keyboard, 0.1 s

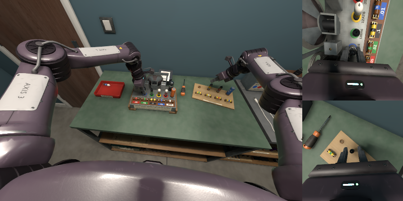R 464 503 562, -19 88 43, 91 0 41, 31. L -47 513 470, 23 97 -2, -10 0 -99, 23. Base. Camera 608, 0 80 60, 100 0 0

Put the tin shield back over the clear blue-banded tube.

L> z10
